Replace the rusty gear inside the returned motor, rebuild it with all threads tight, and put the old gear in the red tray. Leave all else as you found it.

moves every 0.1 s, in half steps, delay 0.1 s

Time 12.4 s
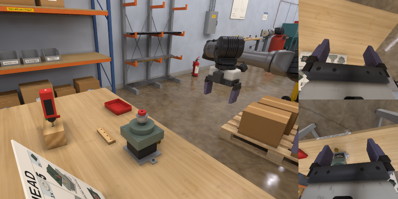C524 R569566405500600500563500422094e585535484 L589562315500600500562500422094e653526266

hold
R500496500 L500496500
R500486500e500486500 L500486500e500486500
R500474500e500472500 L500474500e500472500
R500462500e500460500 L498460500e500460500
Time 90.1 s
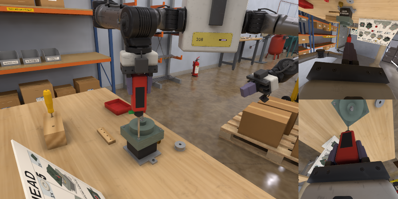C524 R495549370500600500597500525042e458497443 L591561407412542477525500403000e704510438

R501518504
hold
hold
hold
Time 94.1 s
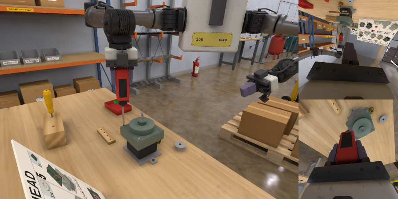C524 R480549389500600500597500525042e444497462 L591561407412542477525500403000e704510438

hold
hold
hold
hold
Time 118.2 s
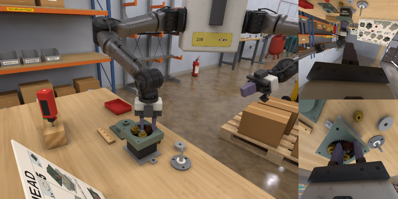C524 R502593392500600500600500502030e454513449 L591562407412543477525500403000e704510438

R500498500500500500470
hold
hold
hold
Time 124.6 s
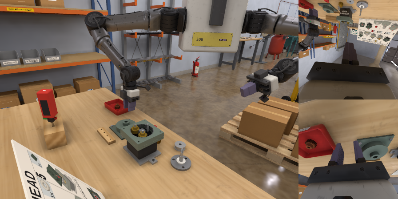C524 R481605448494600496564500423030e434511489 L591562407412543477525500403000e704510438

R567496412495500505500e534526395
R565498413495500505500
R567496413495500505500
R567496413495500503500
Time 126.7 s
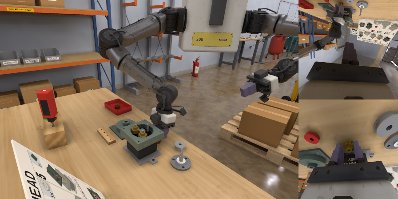C524 R514613405487599489563500423030e460525446 L591562407412543477525500403000e704510438

hold
R500500500500500500470
hold
hold
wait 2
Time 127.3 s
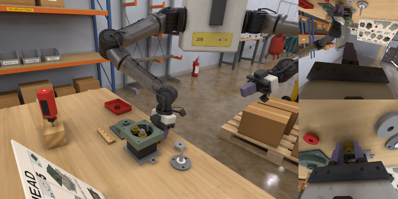C524 R514613405487599489564500423027e460525446 L591562407412543477525500403000e704510438

hold
hold
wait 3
R500486500500498500500
R500470500500494500500e492478498
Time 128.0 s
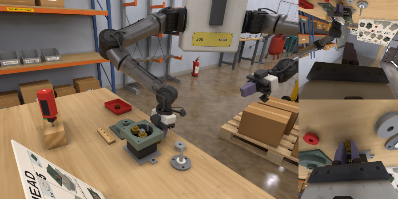C524 R514613405487599489564500423017e460525446 L591562407412543477525500403000e704510438

R498446498500484500500
R496426497500470500500
R495412495500456500500
R493408493500446500500
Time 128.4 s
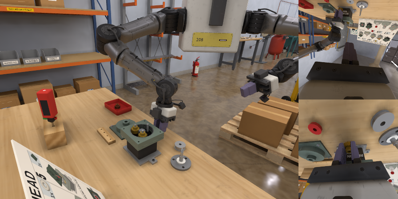C524 R514601405489599487575499434017e455516448 L591561407412543477525500403000e704510438

R488410487502442502500e474444519
R481418482502444502500e478446518
R471438474500452500500e480456520
R463462470500460500500
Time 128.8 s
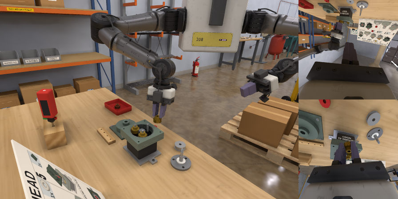C524 R511583401494599484595500468017e450506452 L591562407412543477525500403000e704510438

R458486467500468500500
R460502465500474500500
R472514476500484500500
R488518489500492500500
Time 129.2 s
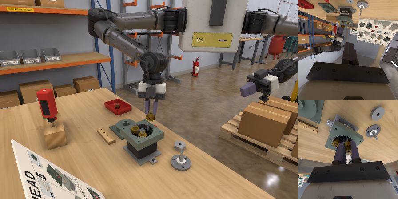C524 R503581395498599483599500489017e448505454 L591562407412543477525500403000e704510438

R498514500500496500500
hold
R500500500
hold
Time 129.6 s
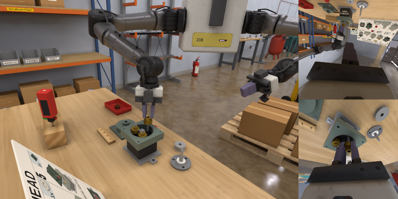C524 R502583394499599483600500492017e449506454 L591562407412543477525500403000e704510438

hold
R500504500500498500500
R500508500
R500510500
R500508500
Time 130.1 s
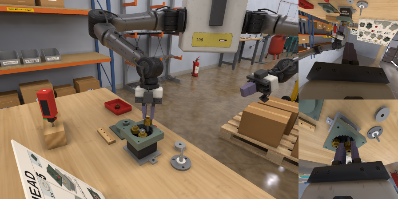C524 R502584394499599484600500493017e449506454 L591562407412543477525500403000e704510438

hold
hold
hold
R500508500
R500516500
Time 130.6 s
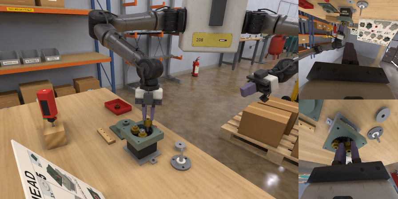C524 R502585394499599483600500493017e449507454 L591562407412543477525500403000e704510438

R500522500
R500522500
R500522500
R500520500
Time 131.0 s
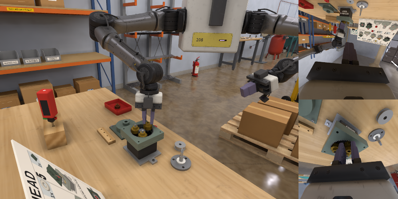C524 R502590394499599484600500493017e450509453 L591562407412543477525500403000e704510438

R500514500
R500510500
hold
hold
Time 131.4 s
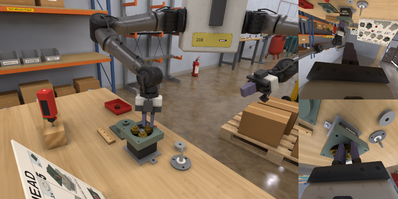C524 R502592394499599483600500493017e450510453 L591562407412543477525500403000e704510438

R500502500500498500510
hold
R500502500500500500500
hold
hold
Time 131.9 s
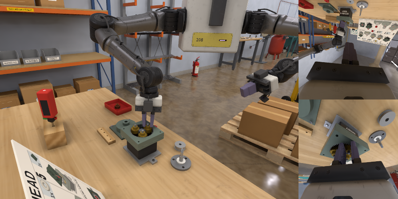C524 R502592394499599483600500493017e450510453 L591562407412543477525500403000e704510438

hold
hold
hold
R500498500
R500486500
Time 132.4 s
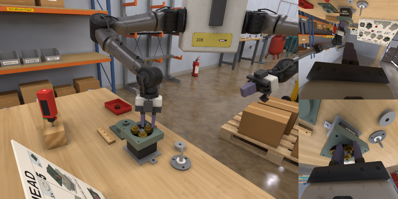C524 R502592394499599483600500493027e450510453 L591562407412543477525500403000e704510438

R505472497
R522466484502498500500
R541470470506496499500e528484461
R567484452510494500500e554492433
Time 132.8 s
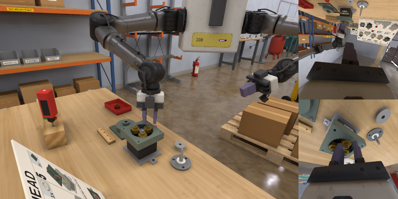C524 R506587391499599485600500495027e452508450 L591562407412543477525500403000e704510438

R579502441512494500500e573504421
R588518436515494499500e588520418
R586528440515494499500e593526425
R576542448512494500500e593532435
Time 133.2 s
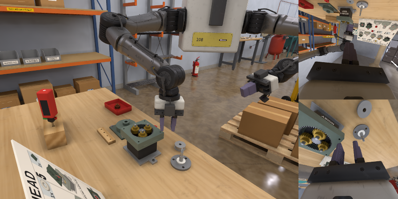C524 R523589379500600495600500499027e470510434 L591562407412543477525500403000e704510438

R562552455508494500500
R538550473506496499500
R517538489
R500522498
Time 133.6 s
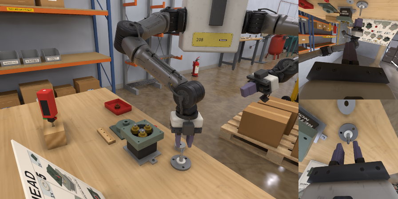C524 R533598373500600501600500502027e482517427 L591562407412543477525500403000e704510438

hold
R498502500
hold
hold
hold
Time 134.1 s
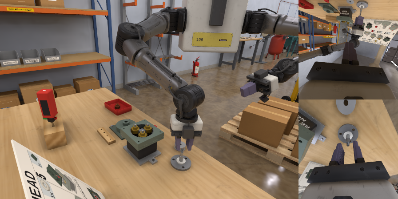C524 R532600373500600500600500502027e482518427 L591562407412543477525500403000e704510438

R500510500
R500522500
R500540500
R498552500
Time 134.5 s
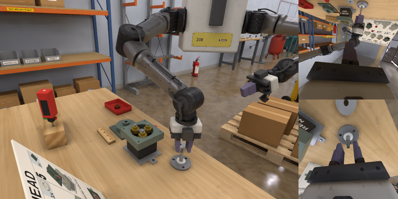C524 R532604373500600500600500502027e484521427 L591562407412543477525500403000e704510438

R500552500
R500540500
R500526500
R500518500
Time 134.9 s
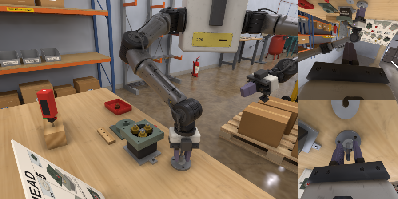C524 R532613373500600500600500502027e486526427 L591562407412543477525500403000e704510438

hold
R500502500
hold
R500500500500500500473
R500500500
hold
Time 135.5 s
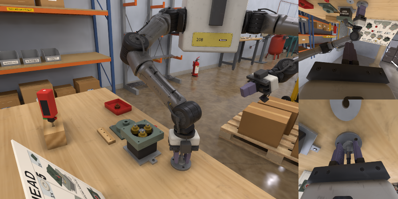C524 R532614373500600500600500502027e487527427 L591562407412543477525500403000e704510438

hold
hold
hold
hold
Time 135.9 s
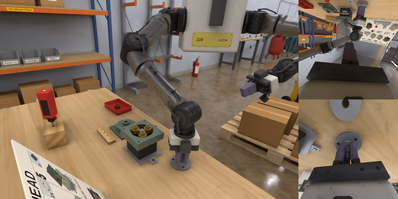C524 R532614373500600500600500502013e487527427 L591562407412543477525500403000e704510438

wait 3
R500484500e496484497
R498464500
R494430499
R489406504
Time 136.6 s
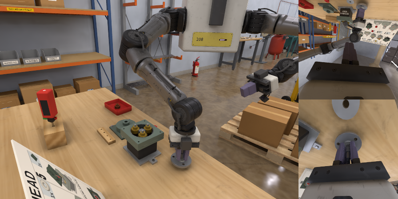C524 R532607373500600500600500502013e484522427 L591562407412543477525500403000e704510438

R476390507e453434509
R460392514e445432518
R438408524
R420428535
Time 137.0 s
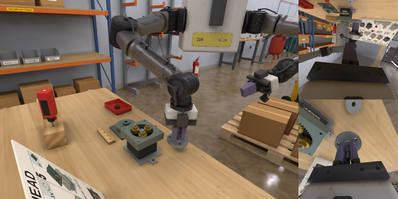C524 R524586376500600500600500502013e472509431 L591562407412543477525500403000e704510438

R404456542
R398478542
R402496541e436492563
R417504536e450492553
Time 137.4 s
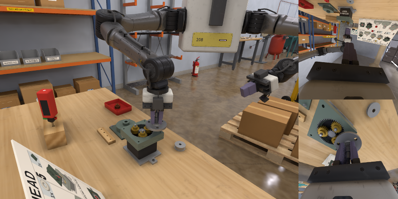C524 R504581384500600500600500502013e457506444 L591562407412543477525500403000e704510438

R447512522500498500500
R474518509
R493512503
hold
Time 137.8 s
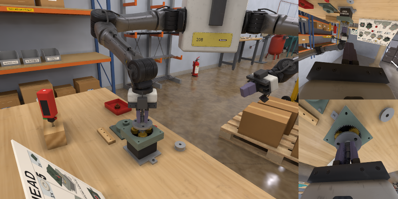C524 R497584387501600500600499503013e453506449 L591562407412543477525500403000e704510438

hold
hold
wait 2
R498496498
R501496496
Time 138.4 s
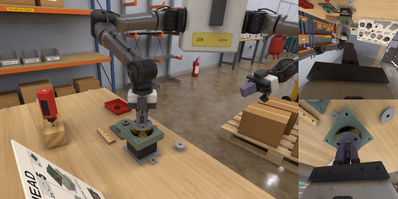C524 R497584388500600500600500503013e453506449 L591562407412543477525500403000e704510438

hold
hold
hold
R498502500502500500500
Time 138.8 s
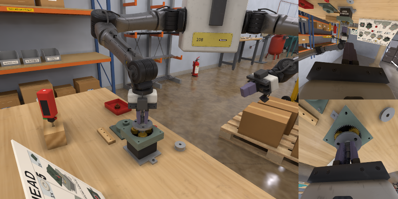C524 R497584387500600500600500503013e453506449 L591562407412543477525500403000e704510438

R498506500
R500508500
R500508500
hold
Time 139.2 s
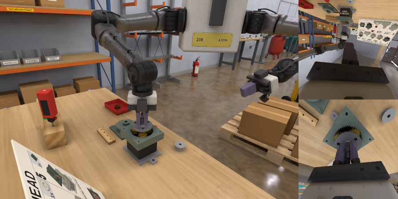C524 R497585387500600501600500503013e453507448 L591562407412543477525500403000e704510438

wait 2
R500498500
hold
R500502500
R500504500
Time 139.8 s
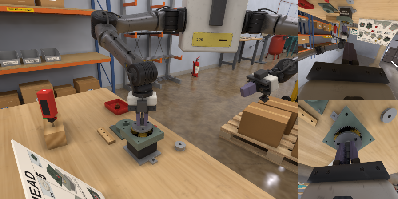C524 R497586387500600501600500503013e453507448 L591562407412543477525500403000e704510438

R500504498
R500504498
hold
hold
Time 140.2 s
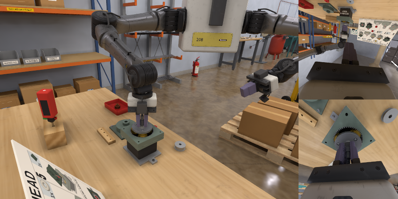C524 R497587387500600501600500503013e454508448 L591562407412543477525500403000e704510438

hold
hold
R500502500500502500511
hold
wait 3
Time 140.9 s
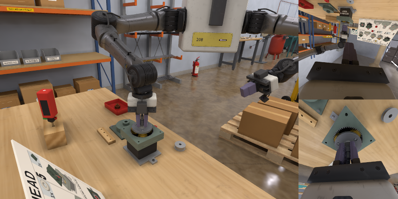C524 R497587387500600500600500502018e454508448 L591562407412543477525500403000e704510438

hold
R500492500502500500520
R500478500
R494466509
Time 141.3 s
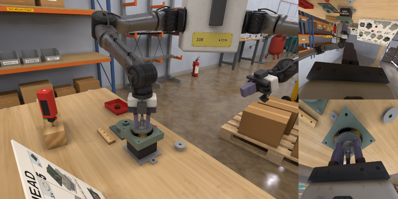C524 R497586387500600501600500502038e454507448 L591562407412543477525500403000e704510438

R487464526
R474478550
R460498576e454488566
R451518592500500500500
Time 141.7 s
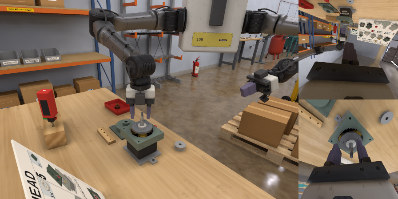C524 R493580394500600501600500502044e447504457 L591562407412543477525500403000e704510438

R450530596498500500500
R453542592
R455554589
R460566576
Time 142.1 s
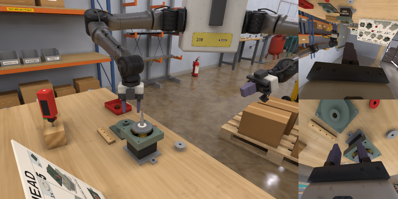C524 R483587413500600500600500502044e438506474 L591562407412543477525500403000e704510438

R470578557
R483572535
R493556517e504512493
R497532505e505502487
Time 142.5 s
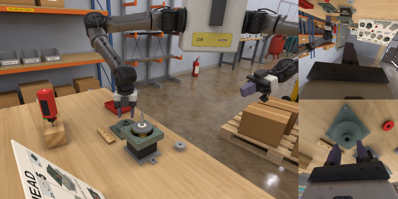C524 R477602424500600500600500502044e437510478 L591562407412543477525500403000e704510438

R498514500e504502491
hold
hold
hold
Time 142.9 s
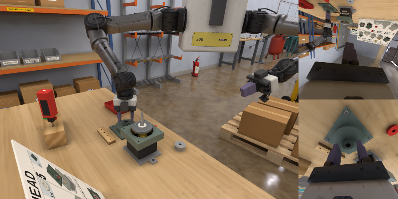C524 R477605424500600500600500502044e438510476 L591562407412543477525500403000e704510438

hold
R500512500
R500522500
R500526500
R500520500
